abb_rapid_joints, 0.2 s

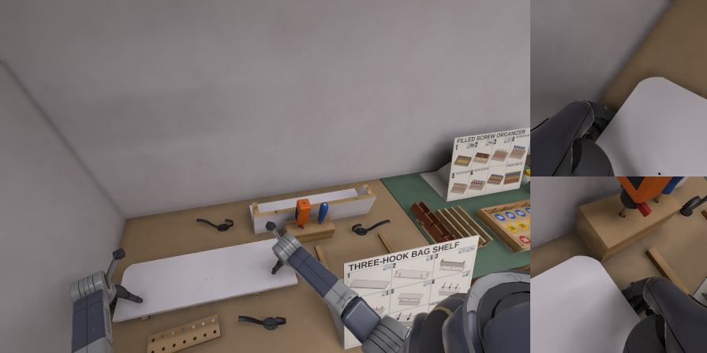R joints 39 15 -68 71 -3 -74 100, 435 -151 890, -5 37 -93, 36 -86 -36, 73, tips 15 1 124, 21 89 125, 5 89 126, -12 91 121, -28 93 108. L joints 39 12 -16 67 -5 -63 49, 433 378 891, -3 -37 -93, -37 -86 36, 77, tips 15 -2 124, 21 -98 125, 5 -91 126, -12 -91 121, -27 -89 109. Torso joints 843. Base. Camera 114 -15 1707, 69 -14 -71, -20 -98 0
T_ROB_R: MoveAbsJ [39.1,14.8,-68.4,71.1,-2.7,-73.7,100.0], vmax, fine, tool0;
T_ROB_R: g_MoveTo 72.8;
T_ROB_R: Set_thumb [15.1,1.1,123.9];
T_ROB_R: Set_index [21.5,89.2,125.5];
T_ROB_R: Set_middle [4.7,88.7,125.7];
T_ROB_R: Set_ring [-12.4,91.3,121.4];
T_ROB_R: Set_little [-27.9,92.5,108.1];
T_ROB_L: MoveAbsJ [39.3,11.8,-16.2,66.7,-4.6,-62.6,48.6], vmax, fine, tool0;
T_ROB_L: g_MoveTo 77.2;
T_ROB_L: Set_thumb [14.9,-2.4,124.1];
T_ROB_L: Set_index [21.1,-97.9,124.7];
T_ROB_L: Set_middle [4.7,-91.2,125.8];
T_ROB_L: Set_ring [-12.3,-90.7,121.3];
T_ROB_L: Set_little [-26.9,-89.2,109.1];
Set_torso [843.3];
Set_base [0.0,0.0,0.0];

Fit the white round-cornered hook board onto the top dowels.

T_ROB_R: MoveAbsJ [39.0,14.4,-68.8,71.5,-2.9,-73.2,99.8], vmax, fine, tool0;
T_ROB_R: g_MoveTo 57.9;
T_ROB_R: Set_thumb [14.9,2.7,124.2];
T_ROB_R: Set_index [22.5,71.6,125.6];
T_ROB_R: Set_middle [4.2,90.7,125.7];
T_ROB_R: Set_ring [-12.5,91.1,121.4];
T_ROB_R: Set_little [-27.9,93.1,107.9];
T_ROB_L: MoveAbsJ [39.2,11.5,-16.4,67.0,-4.0,-62.6,48.1], vmax, fine, tool0;
T_ROB_L: g_MoveTo 61.3;
T_ROB_L: Set_thumb [15.0,-2.2,124.1];
T_ROB_L: Set_index [22.1,-75.9,125.7];
T_ROB_L: Set_middle [3.7,-90.2,125.8];
T_ROB_L: Set_ring [-12.2,-90.9,121.3];
T_ROB_L: Set_little [-27.7,-92.3,107.8];
